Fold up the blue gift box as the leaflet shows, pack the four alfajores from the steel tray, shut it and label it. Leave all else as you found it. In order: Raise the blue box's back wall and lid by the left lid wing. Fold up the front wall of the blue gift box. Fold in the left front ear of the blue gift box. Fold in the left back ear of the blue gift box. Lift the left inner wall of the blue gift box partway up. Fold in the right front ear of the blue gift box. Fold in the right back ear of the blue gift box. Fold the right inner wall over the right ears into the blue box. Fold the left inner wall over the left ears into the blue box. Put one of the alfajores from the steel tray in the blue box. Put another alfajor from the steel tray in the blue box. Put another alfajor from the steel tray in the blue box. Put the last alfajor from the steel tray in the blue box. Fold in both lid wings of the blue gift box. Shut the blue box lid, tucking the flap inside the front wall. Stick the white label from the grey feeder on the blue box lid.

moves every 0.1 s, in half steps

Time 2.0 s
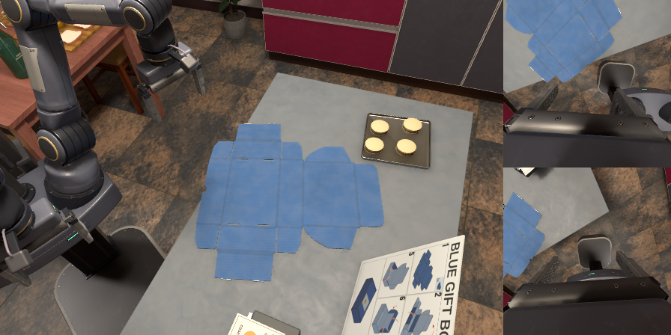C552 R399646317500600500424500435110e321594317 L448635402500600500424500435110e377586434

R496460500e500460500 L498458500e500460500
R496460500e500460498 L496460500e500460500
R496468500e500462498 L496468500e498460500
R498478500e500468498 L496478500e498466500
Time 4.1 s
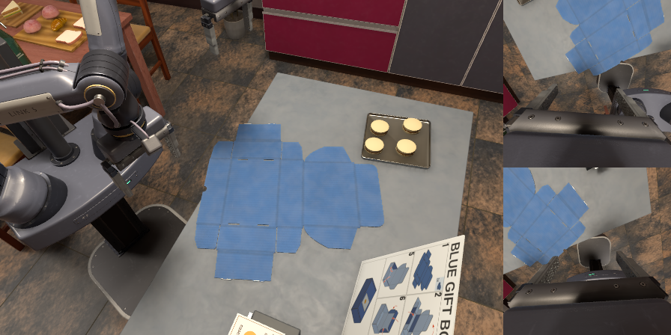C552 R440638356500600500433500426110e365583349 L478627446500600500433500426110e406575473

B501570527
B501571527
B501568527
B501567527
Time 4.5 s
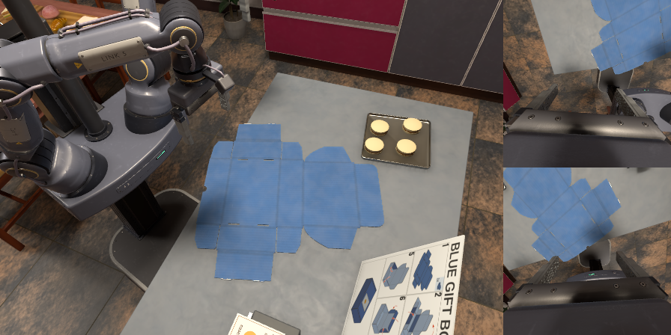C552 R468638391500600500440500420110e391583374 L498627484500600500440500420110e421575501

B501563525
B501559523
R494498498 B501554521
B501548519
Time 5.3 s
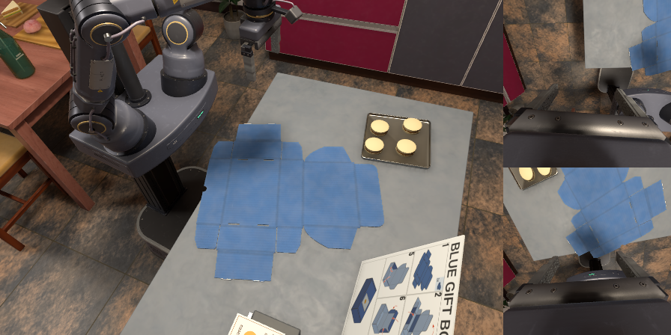C552 R497638436500600500449500414110e423583410 L517627532500600500449500414110e439575539

B500508503
hold
hold
hold
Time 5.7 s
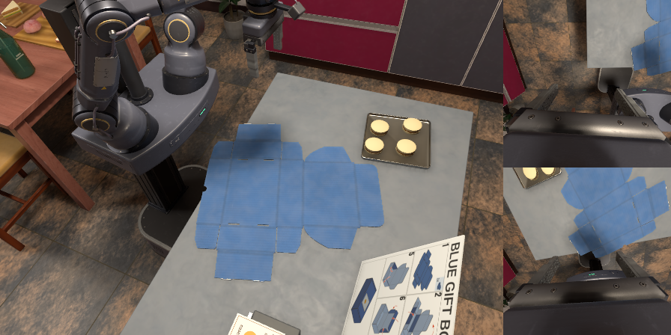C552 R498638438500600500450500413110e424583412 L517627534500600500450500414110e439575541

hold
hold
L498498500
hold
hold
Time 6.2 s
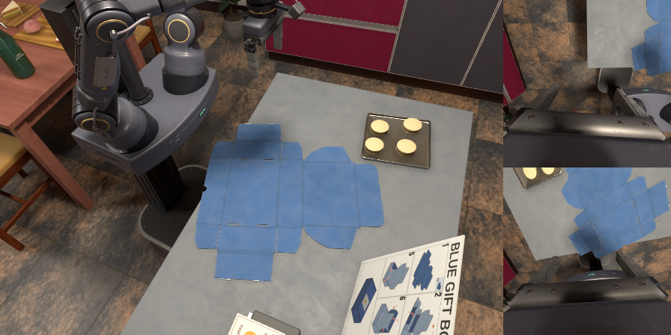C552 R499638438500600500450500413110e425583412 L517627534500600500450500413110e440575541

R513518479502484496460 L501514482500498498460
R528538457502468490460 L505532464498496496460
R534548445502464488460 L510538456498494496460
R534546447502464488500 L510538456498494494500
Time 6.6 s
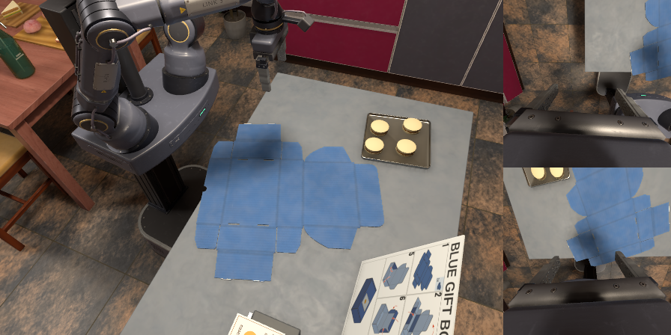C552 R504645431505600502467503406099e426585407 L519633528502600499452500412105e441575541

R534546449500464488460 L508538456498494494460
R534546447499462486460 L508540454498494494460
R532546449499464486460 L510542454496494494460
R532548449498464488460 L510544452496494496473
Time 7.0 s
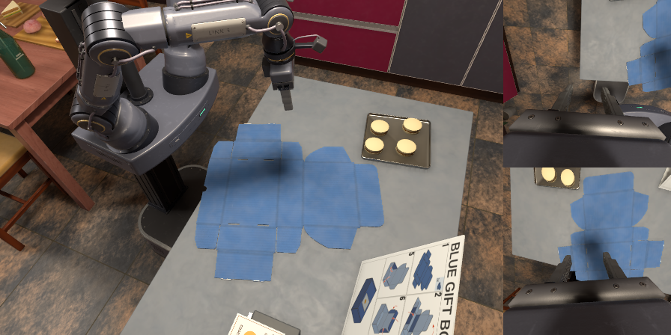C552 R512655420513599504494505400053e428589400 L522642519506600498456501410047e443575541

R534552447498464488460 L510546448496494496500
R536552447497464486461 L512546448496494494500
R534554449497464486500 L512548446496492492500
R532554449497464486500 L512552442496492492500
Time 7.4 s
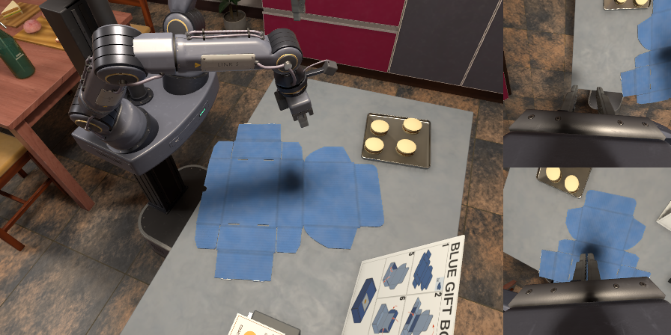C552 R520668408521598507523502403000e432596393 L525653507510599496461500408035e449576540

R534556447495464486500 L515556439496492494500
R534562447493464486500 L515560435496492494500
R534564451493466486500 L517562433496492492500
R532562455495468486500 L517562433496492492500
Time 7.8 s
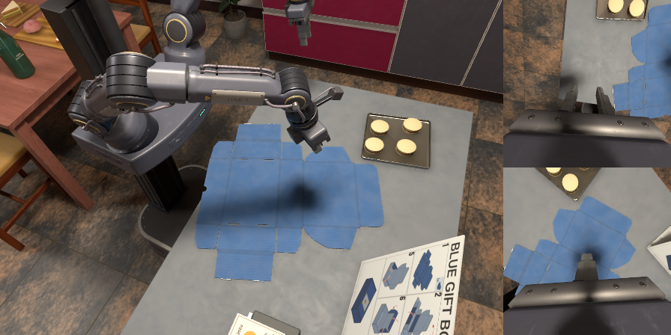C552 R528681397528595510547495412000e436605385 L529666494515599495467500406035e459577536

R528564455495470486500 L517564429494490492500
R524562461494474488500 L517564431494490492500
R521560467492478490500 L515564431494492492500
R519560471492480490500 L517562431494492492500
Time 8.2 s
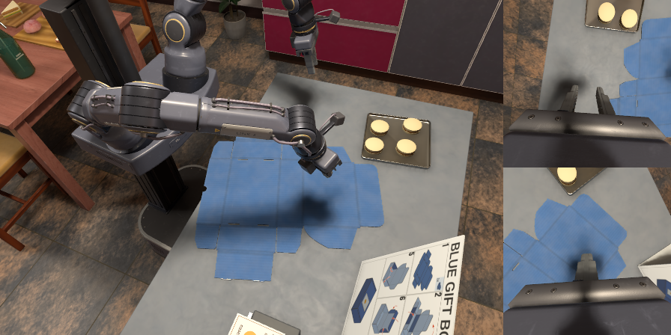C552 R534693389534593512562488423000e439616379 L533679480520598493473498404035e472581528

R515560477494484492500 L517564431494492492500
R513558481496486494500 L517564431494492492500
R509558484498490494500e513552483 L517566431494490492500
R506558488498492496500e511550486 L517564431494490494500
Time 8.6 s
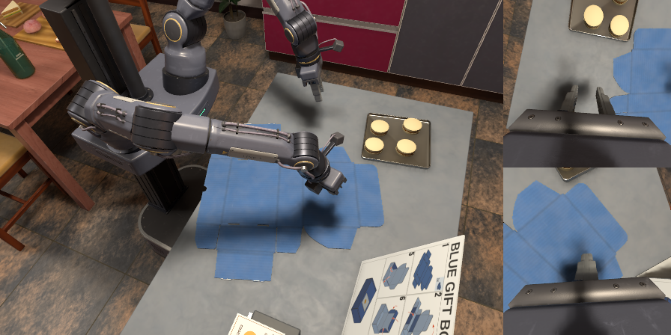C552 R538708384538592513571481432000e442627375 L538696463527596490480496402035e484587513

R502560494e512546492 L517564429494492494500
R500556498498498498500 L519564431492492492500
R498548500 L519564431492490492500
R498536502 L517562433494490492500
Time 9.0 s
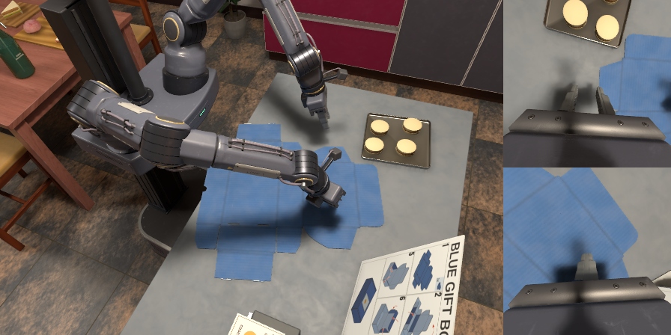C552 R539721383539591513572479434000e444634374 L542710447532594488487492401035e491596495

R498526502 L514552443494494494500
R498518500 L510540456496496496500
R498518502 L505520480498496496500
R496526502 L500506492
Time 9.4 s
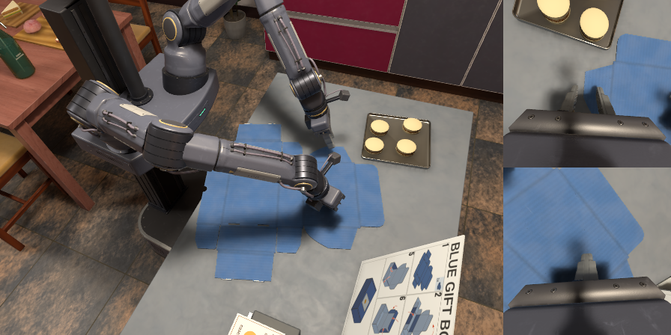C552 R539724383540591513572478434000e445637374 L545719438536592487490490401035e492604483

R496528502
hold
hold
hold
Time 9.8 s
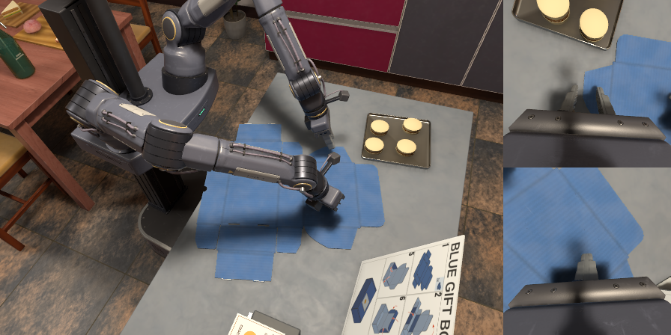C552 R539724383540591513572478434000e445637374 L545719437537592487491490401035e492604482

L500498502
hold
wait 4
L500496500
hold
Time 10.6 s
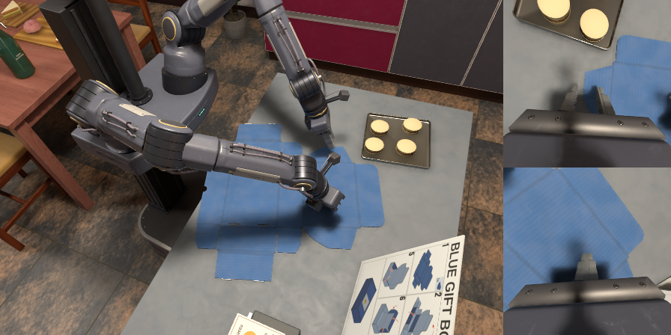C552 R539724383540591513572478434000e445637374 L545719438537592487491490401035e492604483

hold
hold
L500516494502500500500
L500530488
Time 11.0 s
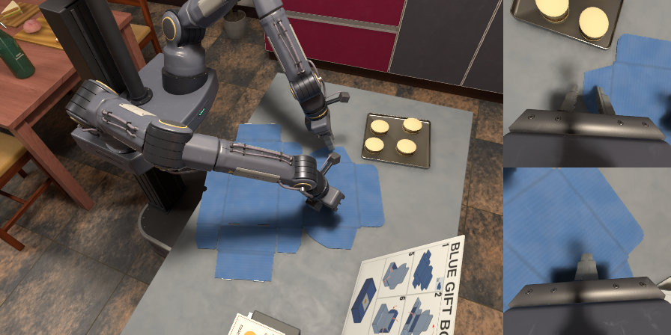C552 R539724383540591513572478434000e445637374 L545722437536592488491491401035e492605482

L500528488502500500500
L500514492
L498506490
L499500486
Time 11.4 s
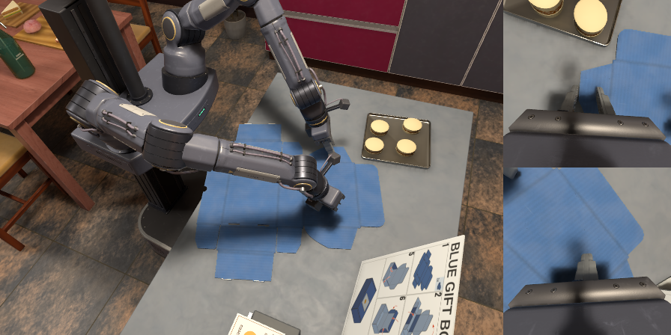C552 R539724383540591513572478434000e445637374 L545725435537592489491491401035e493608478

L499500484e504506498
L499498484
L497492484496502500500
L495486484494502500500
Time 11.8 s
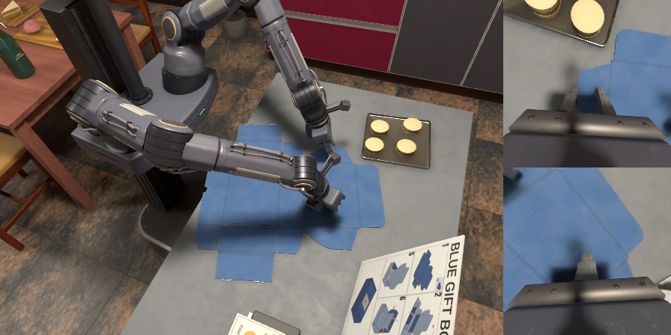C552 R539724382540591513571478434000e445637374 L545724434537592489491492401036e494609478

L495480482
L495476482
L495474480
L495474478494502500500
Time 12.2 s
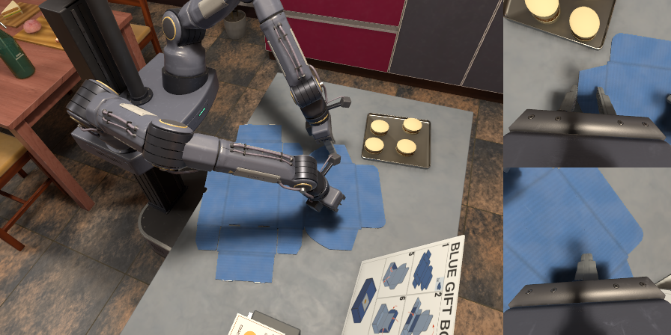C552 R539724382540591512571477434000e445637374 L545720433537592489491492401036e493607479

L495474476490502502500
L495474478486502501500
L495476486482500501500
L496478496478500503500
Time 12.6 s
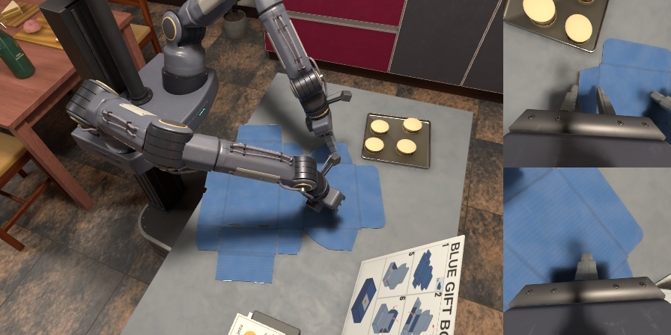C552 R539724382540591512571477434000e445637374 L545715430536591481491483402035e492603483

L499486516476502503500
L505494536474500503500
L501514530480500503500
L501534520486500501500
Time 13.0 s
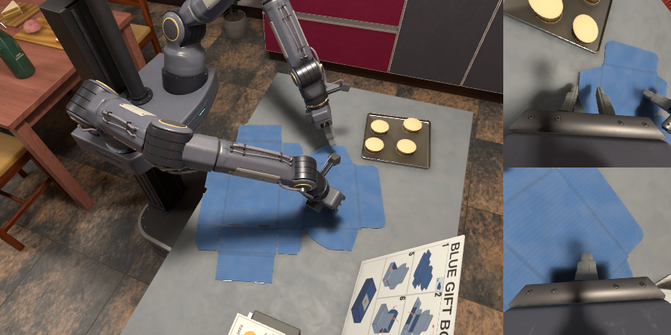C552 R539724382540591512571477434000e445637374 L545716435534588466491467406035e495602493

L500540508492500500500
L500536500494500500500
L498522488496500500500
L497510482496500500500
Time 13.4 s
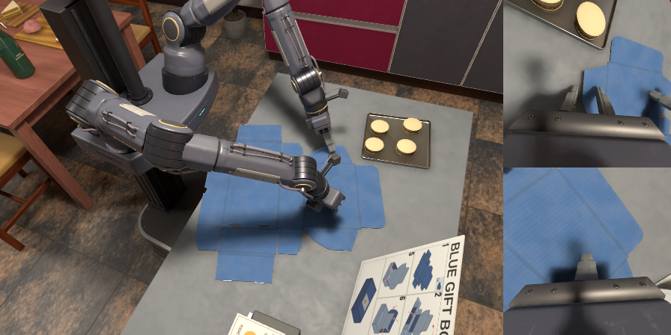C552 R539724382540591512571477434000e445637374 L545722434534586462491463407035e498606490

L497494482
L498486490
L498478490496500502500
L498474488492500502500
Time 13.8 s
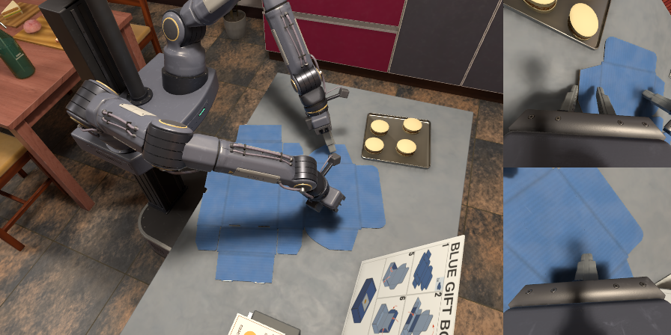C552 R539724382540591512571477434000e445637374 L545719432534586461491461408035e497605491

L499474484490500500500
L497476480488500500500
L497476476490500502500
L497478472
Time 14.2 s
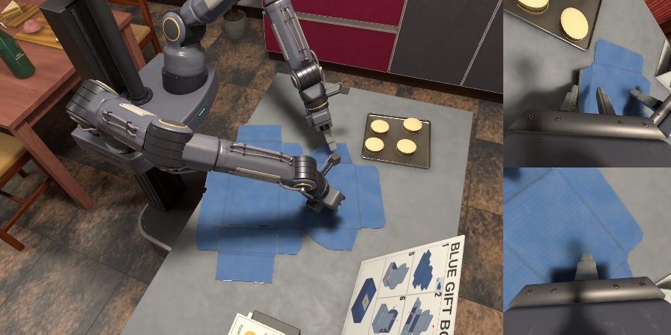C552 R539724382540591512571477434000e445637374 L545715430533583456492456411035e497604495

L497484470500502500500
L495490474504502498500
L495494484
hold
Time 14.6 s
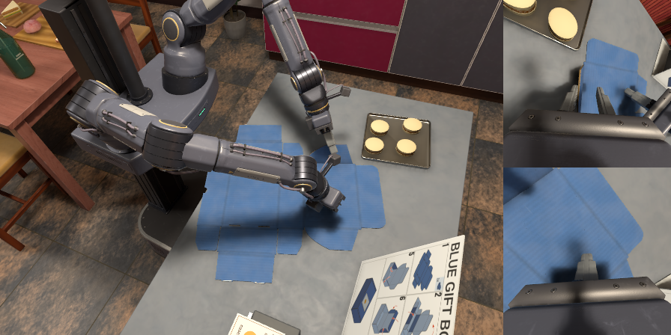C552 R539724382540591512571477434000e445637374 L544712425534584457491458410035e496603492

hold
hold
L502520496512500498500
L506536494522500497465
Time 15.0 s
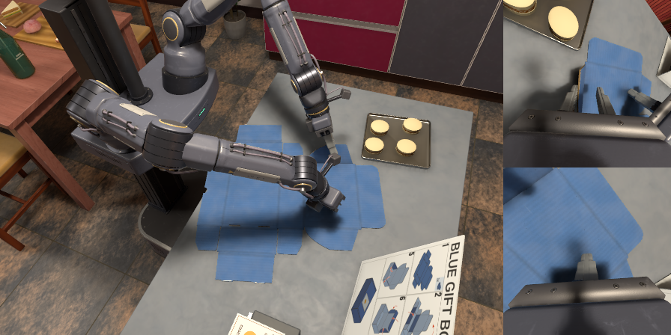C552 R539724382540591512571477434000e445637374 L545715424534586462491463408035e496604489

L506530494518500499500
L502516498e504514488
L500506500502500500500e504508498
Le502504498
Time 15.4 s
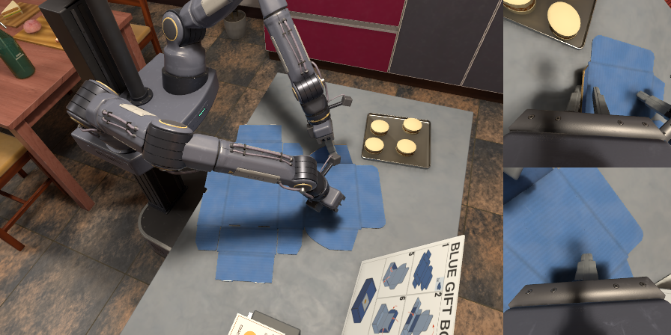C552 R539724382540591512571477434000e445637374 L545718424534588467491469406014e496607485

hold
R492522510 L500500500
R490500508
R484474503502500504540
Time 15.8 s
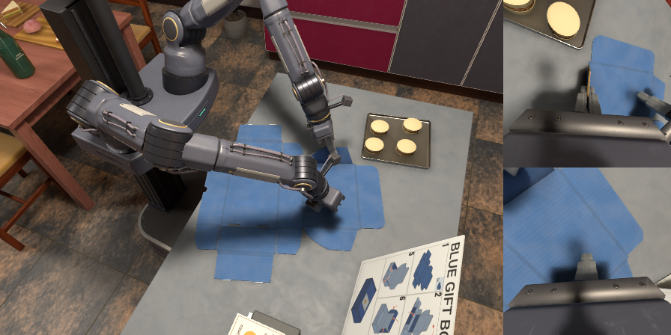C552 R538724382539591513572478434000e445636374 L545718424534588467490469406002e496607485

R472456497502500504540 L502500500
R457452484500498506540 L504498500502500500500
R427466475496498512540 L510500496502504500500
R401478466491496518540 L518500493502508500500
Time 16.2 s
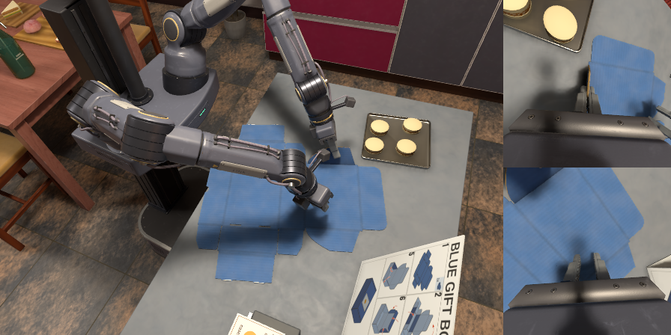C552 R526715378533594511573482435032e438626371 L547718423533588467488469406002e497608486

R391484466491496522540 L522500491500512500500
R387488465491496522540 L526500489500512500500
R385490467491494522536 L533500485502514500500
R383494469493494522500 L539500482502518500500
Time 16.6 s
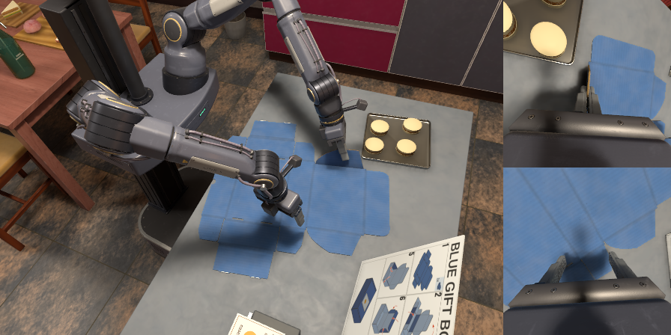C552 R502713370518598505578489439089e426615368 L554718420530589464478470407002e503614491

R381500473493492522500 L555500474500524500500
R385506477493488522500 L567500471500528500500
R399522484493486520500 L575500467498530500500
R412538488495484516500e477502487 L575500467498532498500
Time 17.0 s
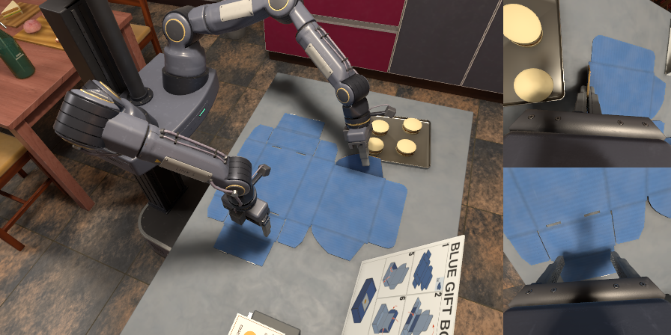C552 R479716366504600501584498446090e417608367 L569718413520588458459469414002e512632495

R438546493498488510500e491516486 L553500480498522498500
R468548499498494504500e508524488 L520500493
R490538502498498502500
R496526502
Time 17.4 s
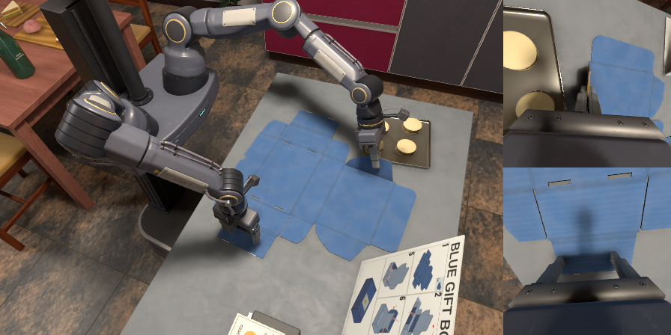C552 R473725365500600500587500450089e417611364 L574718411518588456453468418002e513642492

R500518500
R498524500
R498526500
R498528500 L500500498
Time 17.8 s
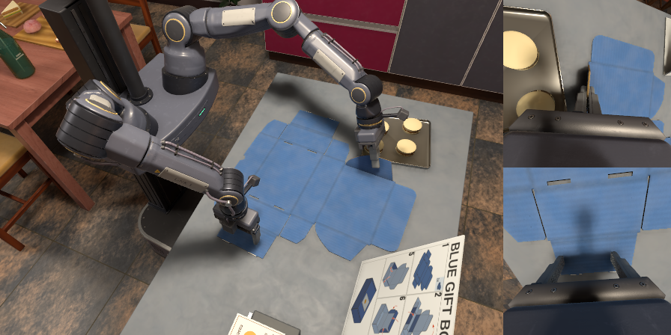C552 R473725365500600500587500450089e417612364 L574718411518588456453469418002e513642492

hold
hold
L496484500498502494508
L492468502494504490500
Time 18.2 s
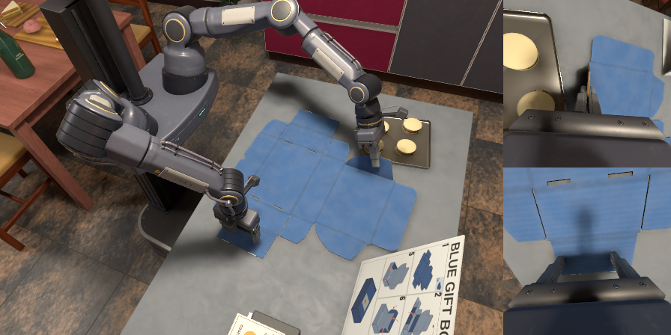C552 R473725365500600500587500450089e417612364 L574716411521587455452469418002e513641493

L484454505494508490500
L476448511496512494500
L463438519492522500500e503466564
L449434528488534504500
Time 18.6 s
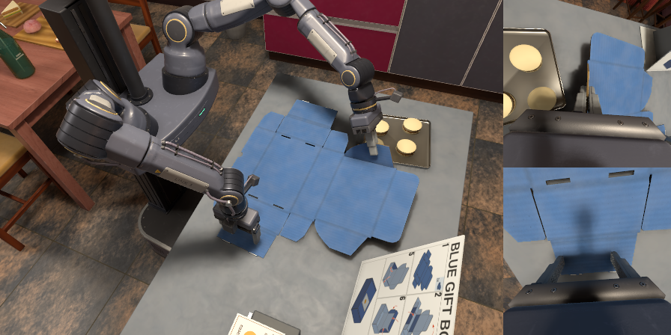C552 R473725365500600500588500452089e417612364 L570704414522582446444466425004e513631502

L443436534490542506500
L443448534496544504508
L444458536502546502500
L451462532502542500500
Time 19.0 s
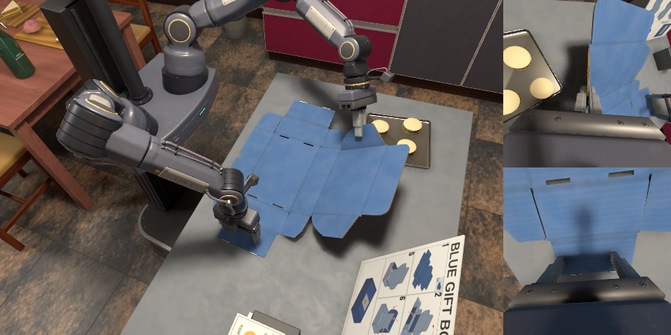C552 R473725365500600500588500453089e417612364 L559693422504580440425463446004e513628518

L453472528504540498500
L455478528504538494500
L455482526504536490500
L455488526503534486500
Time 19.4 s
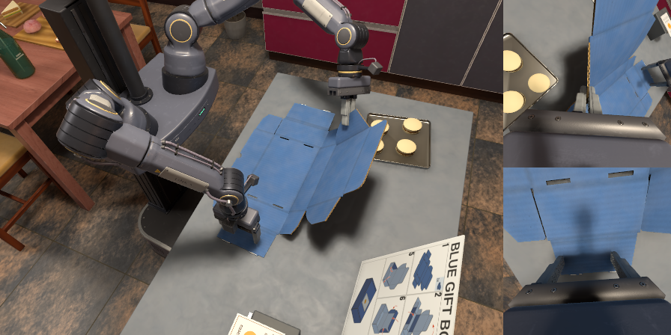C552 R473725365500600500588500453089e417612364 L551688428494581442411470467004e512626525

L455492526505534482500
L457494524507532480500
L457496524509532478500e487480521
L459498524511532478500e487480519
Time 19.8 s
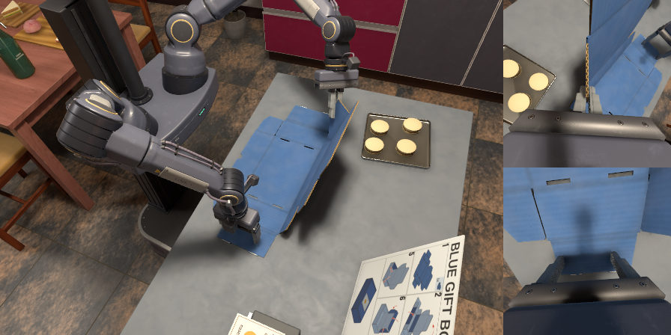C552 R473725365500600499588500453089e417612364 L543687435495585447402486486005e509621531

L461502522511532478500e485478515
L461504520511530478500e485478513
L463506521509528476500
L467506517507526472500
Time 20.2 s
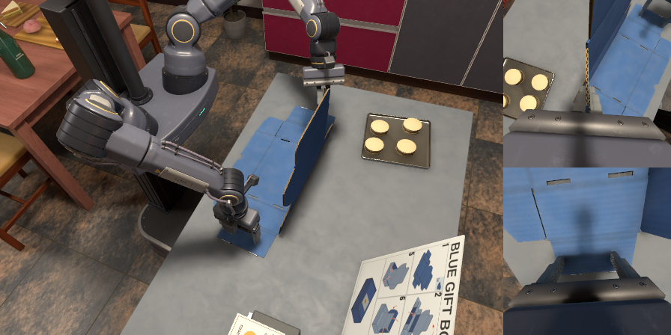C552 R473725365500600499588500453089e417612364 L536688440502588453400505506005e505615535

L469510515507524470500
L471512513507520472508
L480510507507514482500
L490506500504508492500
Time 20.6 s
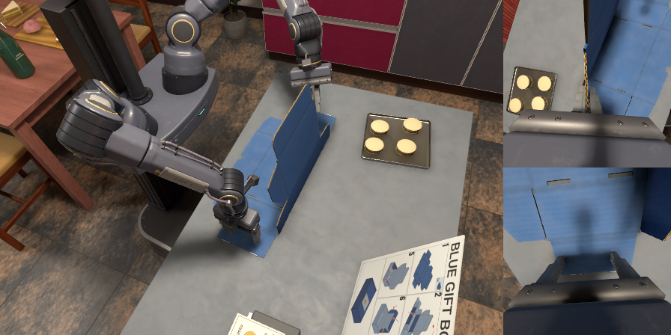C552 R473725365500600499588500452089e417612364 L532689443511589455404521518005e500609537

hold
hold
hold
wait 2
L488504502500510490490
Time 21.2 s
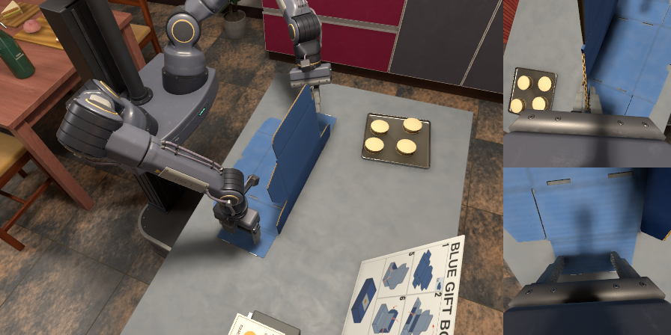C552 R473725365500600499588500452089e417612364 L531690443512589456405523519006e500608537

L480508507501522478500
L478510509503526472500
L478512507503526470500
L478514505505524470500
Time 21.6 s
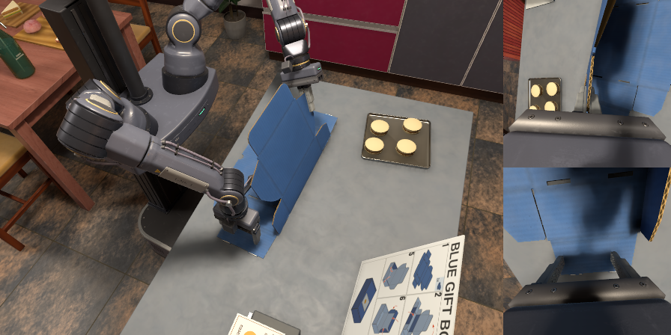C552 R473725365500600499587500452089e417612364 L527691446523585452417542535003e496604539

L480516507507522470500
L482518505509520468500e485474479
L482520507511520468500
L482520505511518466500
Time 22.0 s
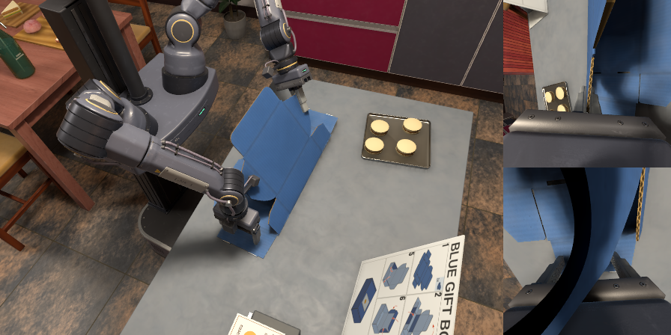C552 R473725365500600499587500451089e417612364 L523694448533579449435559549003e492598538

L482520503513514467500
L484520501513512465500
L484520501512512462500
L484522499512512462500
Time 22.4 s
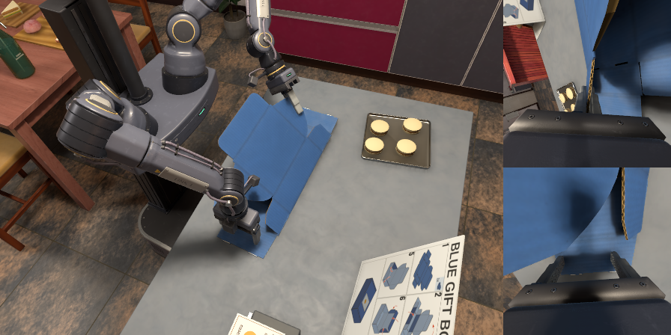C552 R473725365500600499587500451089e417612364 L520696450547571447460570559003e495603540

L482522499513510465500
L480522499513508465500
L482522497515504467500
L486520497513500477500
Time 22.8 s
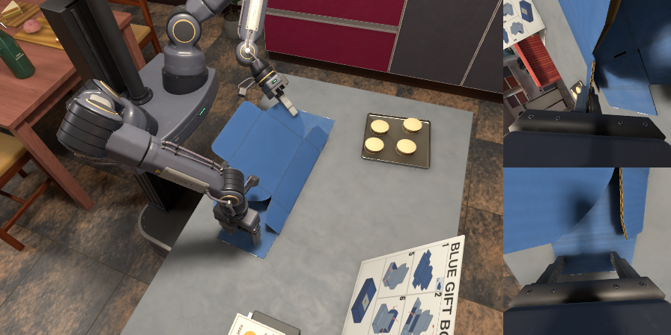C552 R473725364500600499588500453089e417612364 L517699451559560446485574566003e502613539

L490514494511498486500
L498506492510494500500
L506498488509492516500
L515490485511488528500
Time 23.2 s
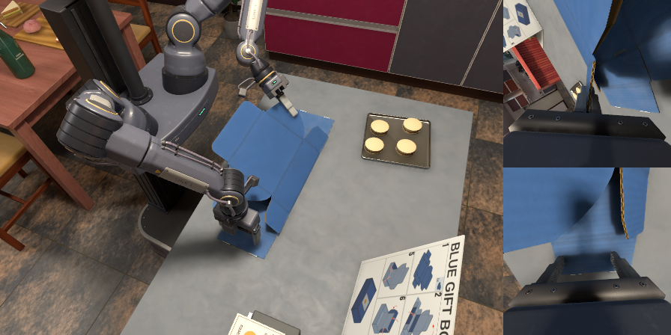C552 R473725364500600499588500453089e417612364 L517699451557563447485571568003e502611537

L521482483511488534500
L523480481509488534500
L521482481509488532500e463446464
L521482483507488528523e475466469
